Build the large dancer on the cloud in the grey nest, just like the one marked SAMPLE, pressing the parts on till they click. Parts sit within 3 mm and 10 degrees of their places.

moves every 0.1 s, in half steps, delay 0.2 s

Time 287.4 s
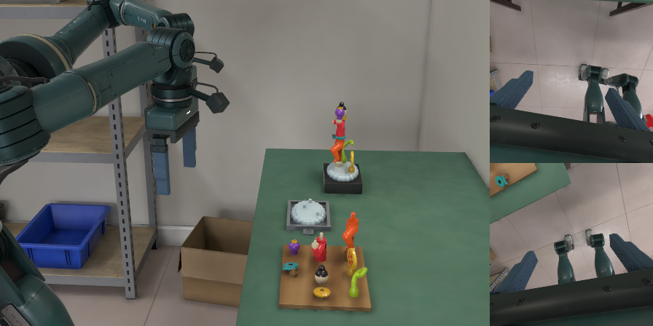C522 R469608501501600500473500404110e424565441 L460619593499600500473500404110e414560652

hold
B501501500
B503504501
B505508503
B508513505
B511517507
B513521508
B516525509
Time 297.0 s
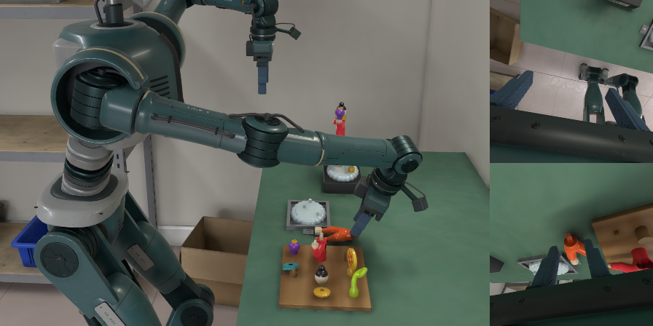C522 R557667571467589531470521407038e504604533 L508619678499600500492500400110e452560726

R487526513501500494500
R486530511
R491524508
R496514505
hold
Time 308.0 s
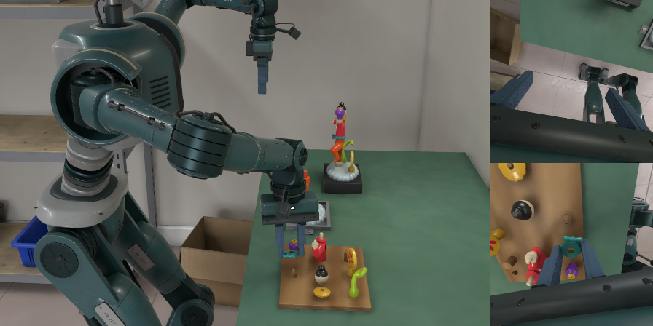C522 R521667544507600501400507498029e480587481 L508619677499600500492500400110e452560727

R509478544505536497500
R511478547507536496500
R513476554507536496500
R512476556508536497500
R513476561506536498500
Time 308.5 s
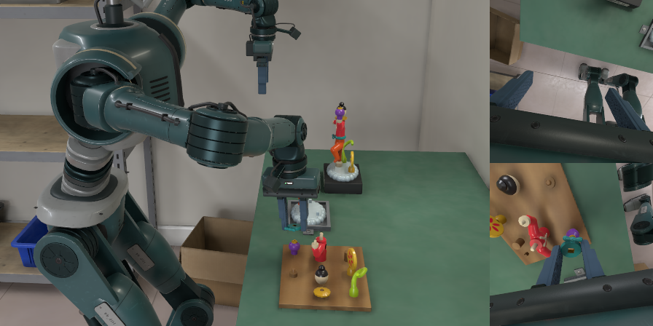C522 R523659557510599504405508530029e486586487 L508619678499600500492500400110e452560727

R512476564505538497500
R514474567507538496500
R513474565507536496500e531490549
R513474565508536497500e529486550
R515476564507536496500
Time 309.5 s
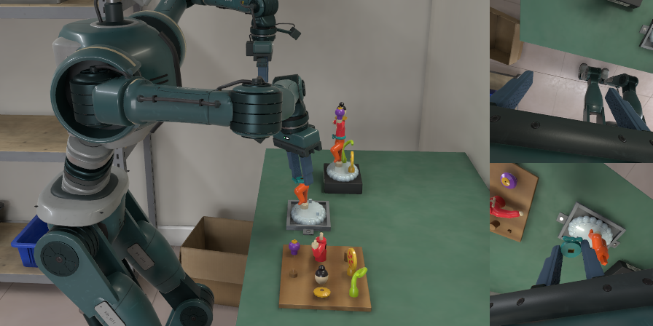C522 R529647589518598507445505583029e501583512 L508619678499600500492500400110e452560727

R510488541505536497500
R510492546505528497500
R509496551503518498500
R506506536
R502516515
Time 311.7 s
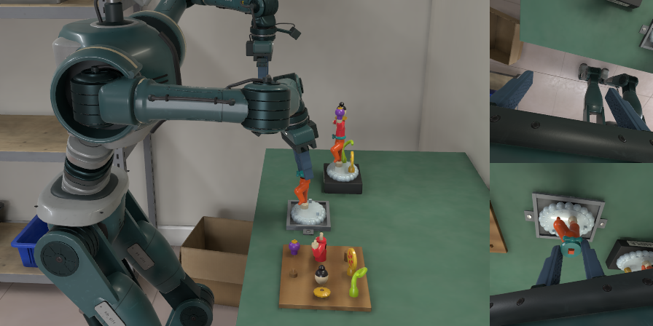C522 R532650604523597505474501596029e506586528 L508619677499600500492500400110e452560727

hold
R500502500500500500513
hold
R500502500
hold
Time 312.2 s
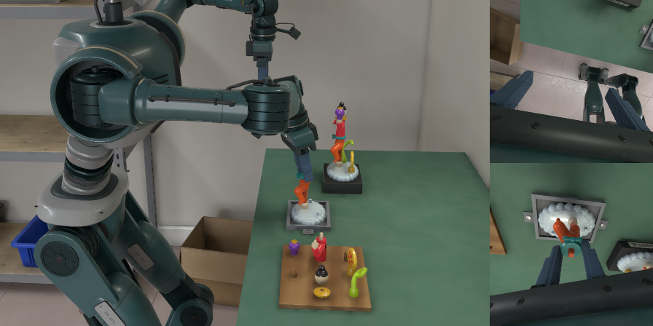C522 R532652604523597505474501596030e506587528 L508619677499600500492500400110e452560727

hold
hold
R494474499
R489450490
R496452457499492503500
R507474422497484507500
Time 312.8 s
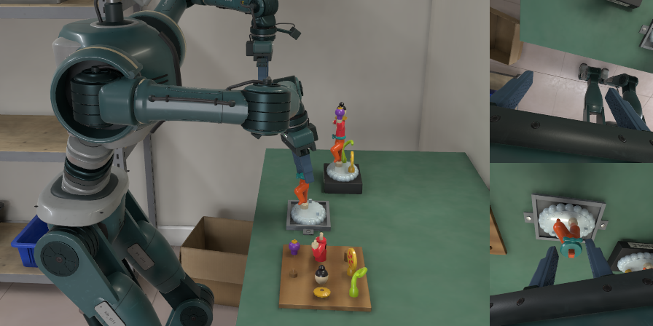C522 R532650604523597505474501596042e506586528 L508619678499600500492500400110e452560727

R518492398495476508500e474486415
R521502394495472508481
R522510393495474508500
R524512392494476506500
R523514391494478506500
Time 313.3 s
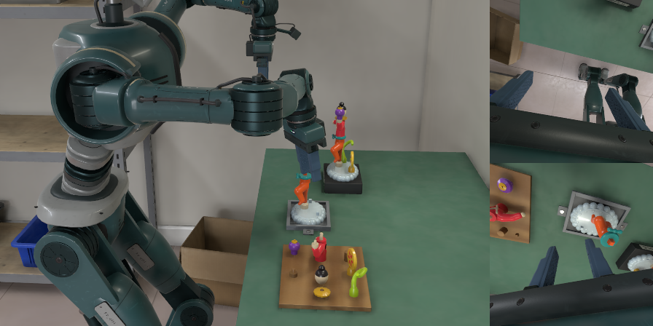C522 R533644588519598506461502592042e501582510 L508619677499600500492500400110e452560727

R524514392494478506500
R522514393495478508500
R522514393495478508500
R524512392494478506500
R524512392496478505500
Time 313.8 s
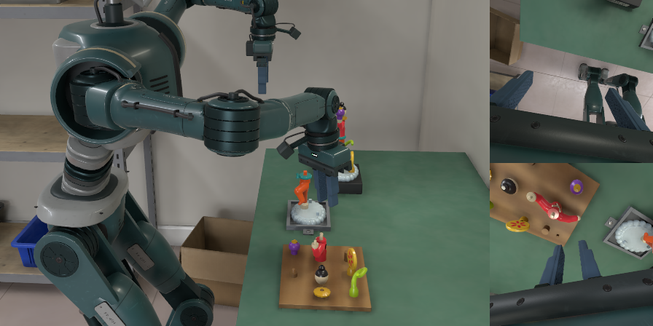C522 R540647557511599505441503581023e491584493 L508619678499600500492500400110e452560727

R524512392496476505500
R524514392494474506500
R523516395493472507500
R520520402495474508500e492500491
R516522421496482505500
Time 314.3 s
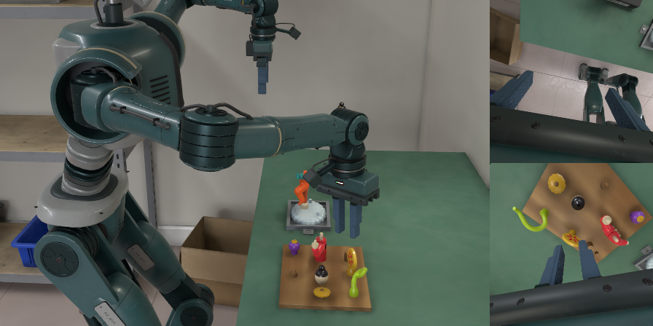C522 R547650528505600503425502566023e483586484 L508619677499600500492500400110e452560727

R513520442497490502500
R505514471
hold
hold
R501500502
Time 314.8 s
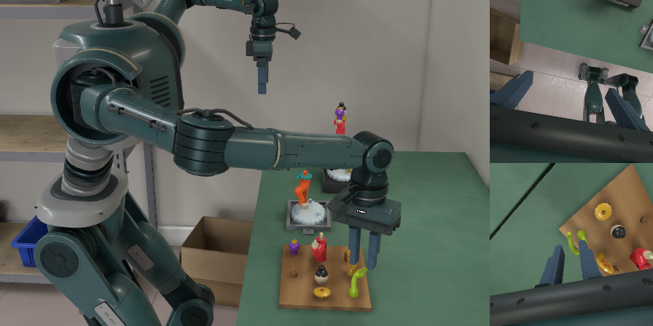C522 R551655510501600500417500555023e481587483 L508619677499600500492500400110e452560727

R503502501
R501516502
R501530502
R501532502
R500524500
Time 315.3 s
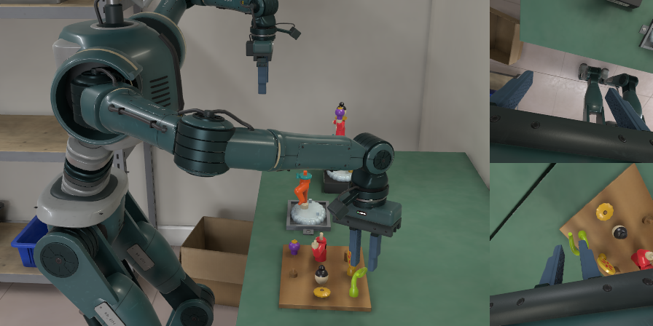C522 R551656510501600500417501555023e482587483 L508619678499600500492500400110e452560727

R500512500
hold
hold
R500500500500500500477
hold
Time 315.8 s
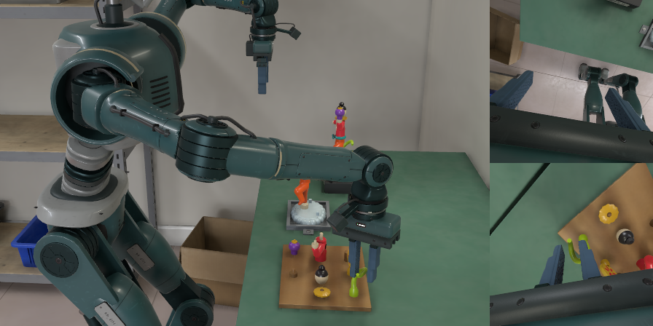C522 R551662510501600500417501555023e482590484 L508619678499600500492500400110e452560727

hold
hold
hold
hold
R500482500
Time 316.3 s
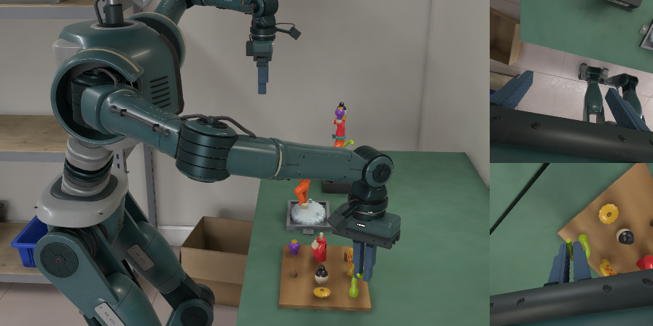C522 R551662510501600500417501555008e482590484 L508619678499600500492500400110e452560727

R500462500500498500500
R500438504502496499500
R500426514500492500500
R498424542500488500500
R495434570500486500500
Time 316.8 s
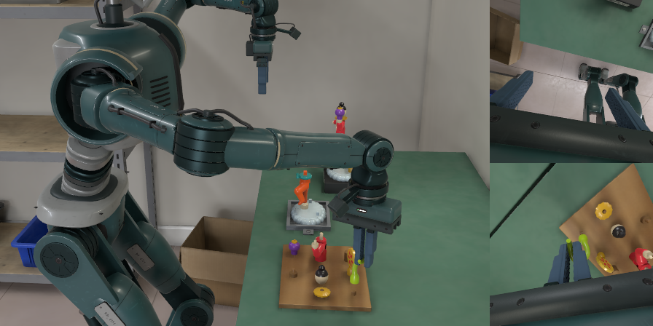C522 R551652511501600500416501554007e481587483 L508619677499600500492500400110e452560727

R491454591499486503500
R490472604499488503500
R491484608500488500500
R491484608500488500500e534486542
R489484606500488500500e536482548
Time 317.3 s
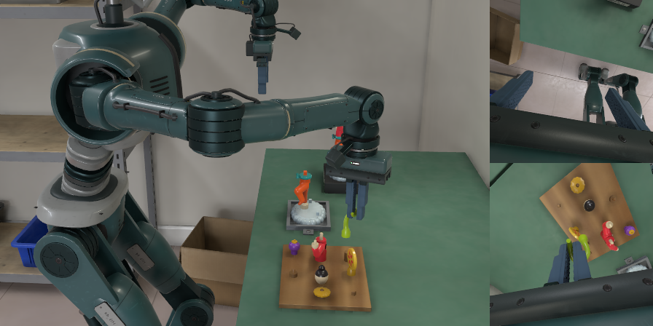C522 R549640532501600500410501543007e486581488 L508619678499600500492500400110e452560727

R489484606500488500500
R491486608500488500500
R491484608503488501500
R491484608503488501500
R491484605500488500500
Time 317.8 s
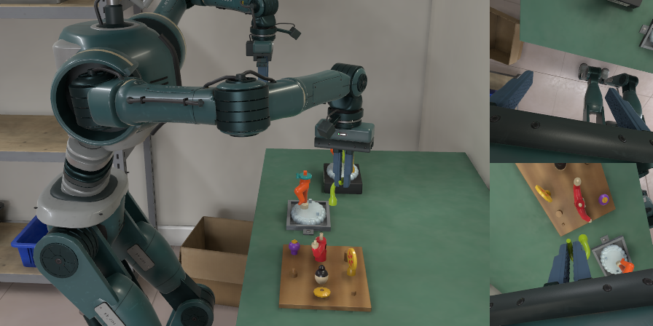C522 R546636560501600499406501533007e496578501 L508619677499600500492500400110e452560727

R491484608500488500500
R489486606500490500500
R489484606502490499500
R491488608502488499500
R492508602500486500500
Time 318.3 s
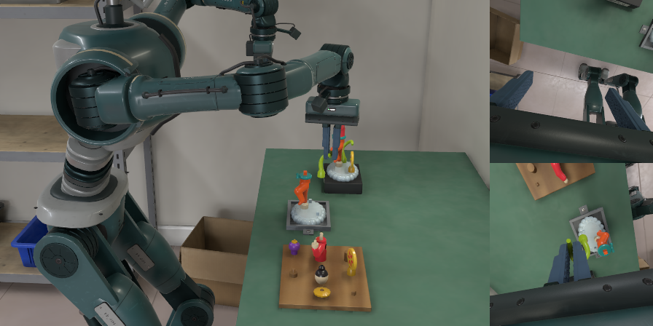C522 R543632588500600499403500523007e504576521 L508619678499600500492500400110e452560727

R491534591500484500500
R494568558500486500500
R498590527502486499500
R500592507502490499500
R498576501502492499500
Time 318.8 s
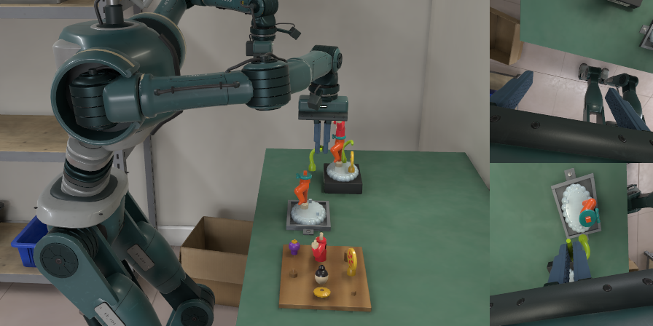C522 R541640610500600499401500511007e507580543 L508619678499600500492500400110e452560727

R499552498
R499532498500498500500
R500516500
hold
R500500500
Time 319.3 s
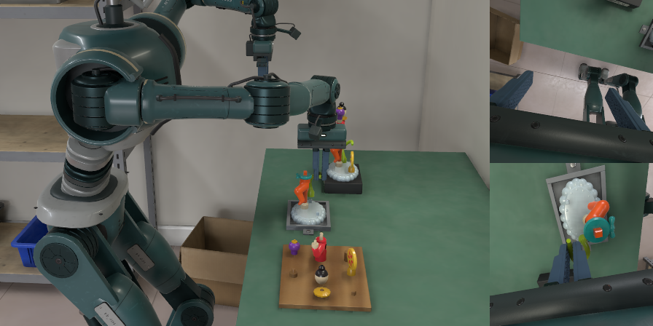C522 R541655610500600500400500506007e507589544 L508619677499600500492500400110e452560727

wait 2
R499506498
R499512498
R499516498
R500516500
R498516501
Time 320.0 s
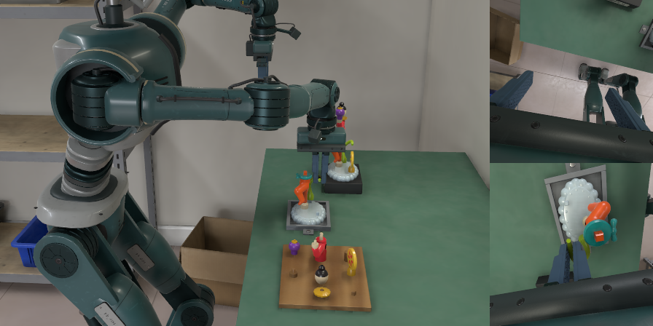C522 R541657610500600500400500506007e507590544 L508619678499600500492500400110e452560727

R497516502
R495518503
R493524504
hold
R491524501
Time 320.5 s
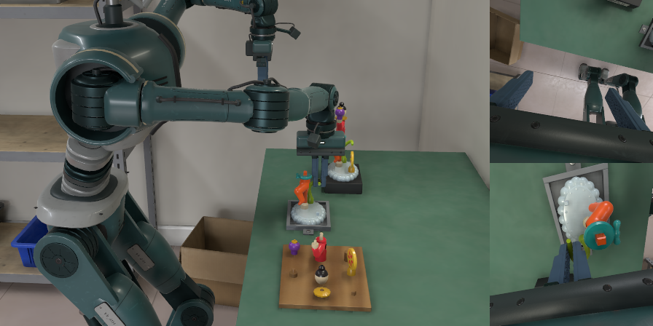C522 R541659610501600500400501506007e507591544 L508619677499600500492500400110e452560727

hold
hold
R496512500
R499502498497498502513
R502500499
hold
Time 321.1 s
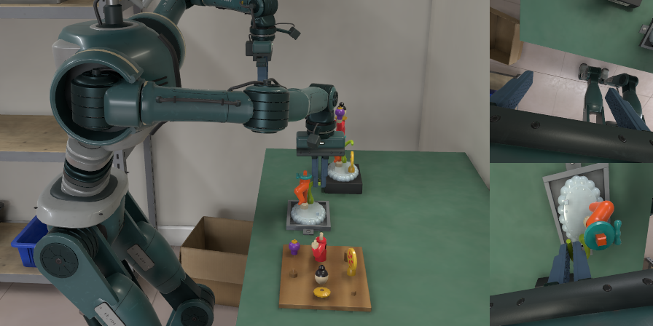C522 R541659610502600501400502506007e507592544 L508619677499600500492500400110e452560727

hold
hold
hold
R500472500
R499442498
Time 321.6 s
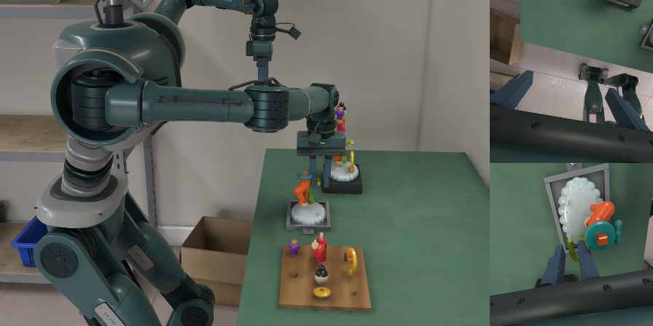C522 R541659610501600499400501505020e507591545 L508619678499600500492500400110e452560727

R500416486500498500500
R502412466501494502500
R508430434501490502500
R510462408500490500500
R512492393500490500500e488484410
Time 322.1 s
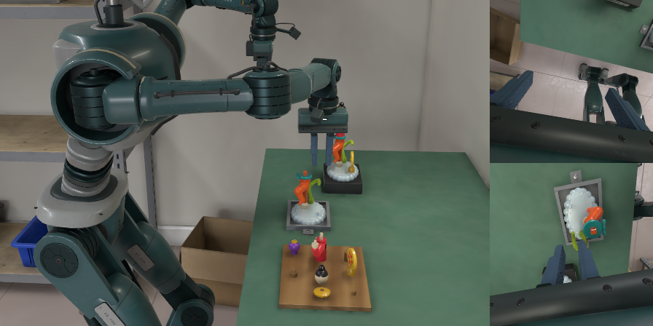C522 R541642605501600500400501502020e507583540 L508619678499600500492500400110e452560727

R513512390500490500500e482500409
R513526390500492500500e480508416
R512532393498494501500
R512532393498492501500
R511530394501492502500
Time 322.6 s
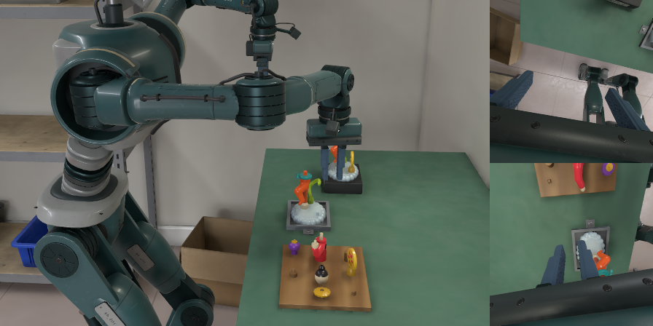C522 R544643578501600500400501494020e503581517 L508619677499600500492500400110e452560727

R511532391500492500500
R512532393500492500500
R512534395500492500500
R511536398500492500500
R509536418498494501500
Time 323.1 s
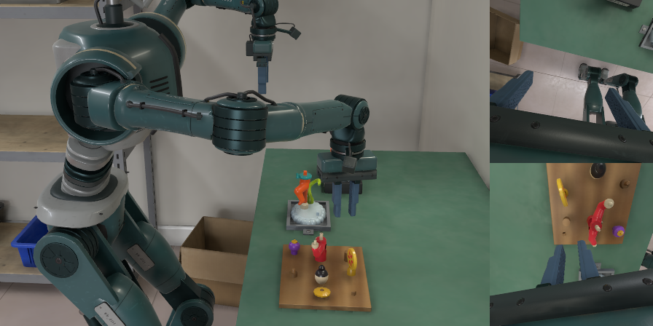C522 R548651550501600500401501487020e495585499 L508619677499600500492500400110e452560727

R508532445
R503518472
hold
R500500500
hold
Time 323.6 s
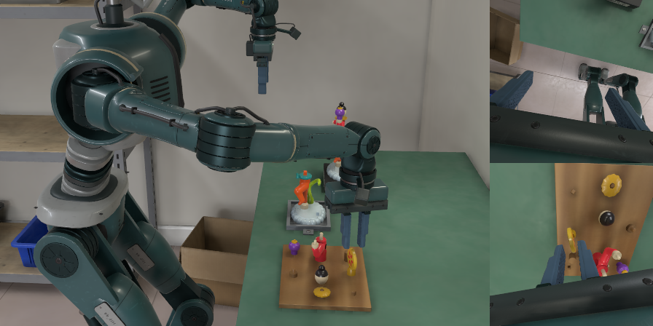C522 R550658534500600500401500483020e489589491 L508619678499600500492500400110e452560727

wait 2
R500520500
R500540500
R498544501
R498532501502498499500
R500516500
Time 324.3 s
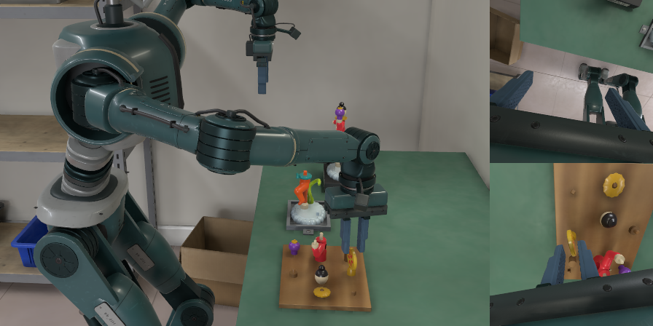C522 R550661534501600500401500483020e490591492 L508619678499600500492500400110e452560727

hold
hold
R500500500500500500480
hold
hold
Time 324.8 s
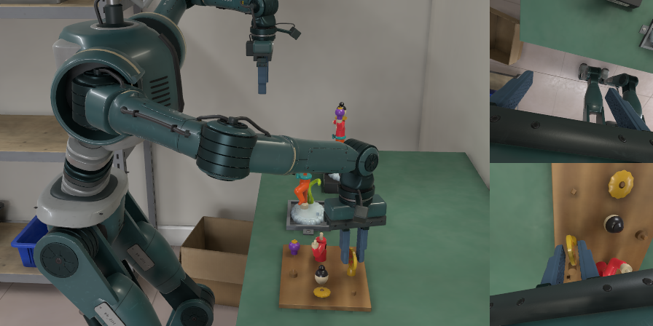C522 R550667534501600500402501482020e489593492 L508619678499600500492500400110e452560727

hold
hold
hold
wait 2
R501482502
R500464507500502500500
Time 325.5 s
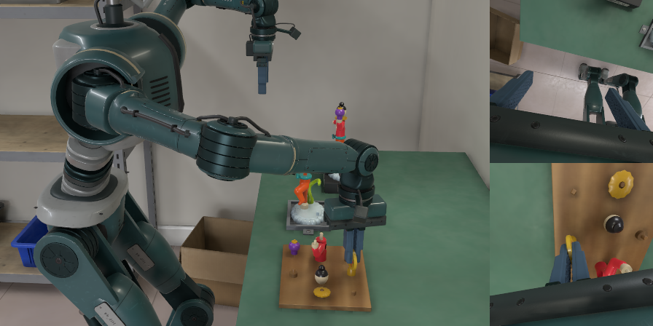C522 R550667534501600500402501482005e489593492 L508619678499600500492500400110e452560727

R494452532500504500500
R489454561499506498500e517476520
R486464590500510500500e527476535
R483476603500514500500
R480486610500514500500
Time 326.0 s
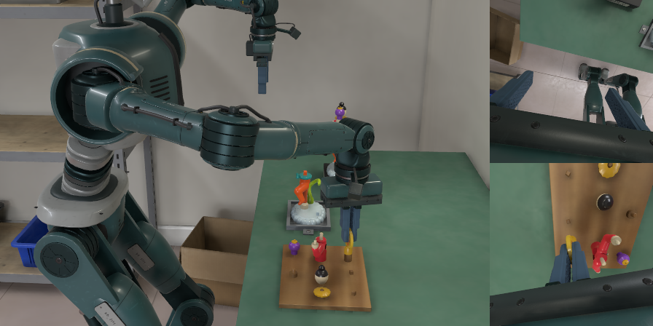C522 R548657543502600500401502486005e491589493 L508619677499600500492500400110e452560727

R481488612500514500500
R481490612500512500500
R481494612500512500500
R481498612502514499500
R482504609503516501500
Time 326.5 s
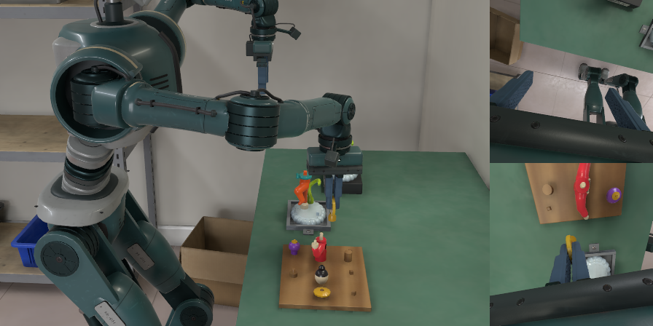C522 R543654571501600500400501498005e500587508 L508619677499600500492500400110e452560727

R484516591500512500500
R487528570500506500500
R493532538
R499528513502502499500
R500516500
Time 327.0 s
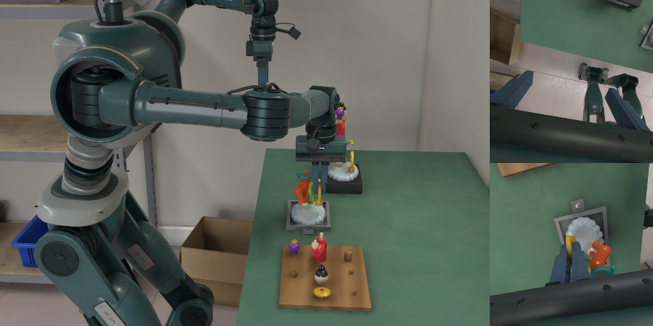C522 R539657595501600500400501508005e506589527 L508619678499600500492500400110e452560727

R500504500500500500500
hold
hold
R500506500
R499512498
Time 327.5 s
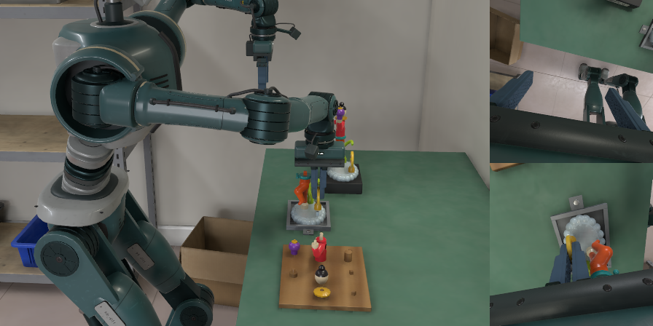C522 R539660596501600500400501509005e506591529 L508619678499600500492500400110e452560727

R499516498
R500516500
R500516500
R500518500
R500518500
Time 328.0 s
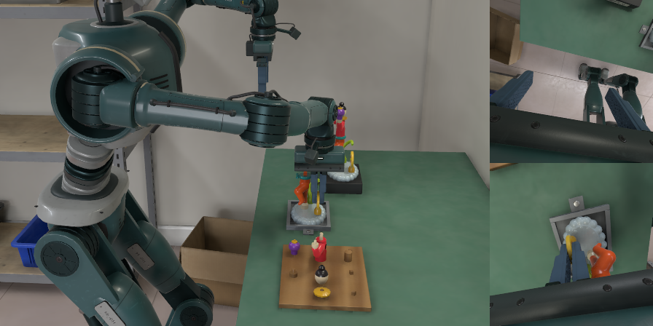C522 R539664595501600500400501509005e506593529 L508619677499600500492500400110e452560727

R500524500
hold
hold
R500512500
R499502498500500500513
R499500498
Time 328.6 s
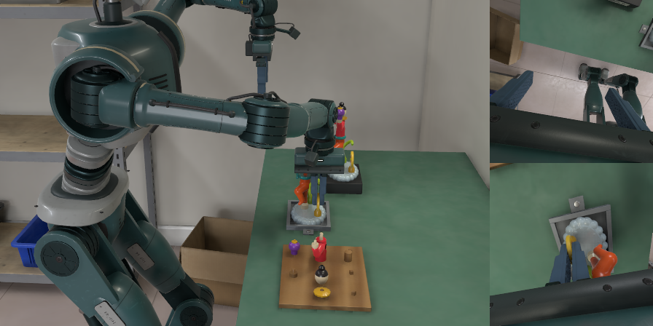C522 R539664595501600500400501509005e506594529 L508619677499600500492500400110e452560727

hold
hold
hold
hold
R502476499
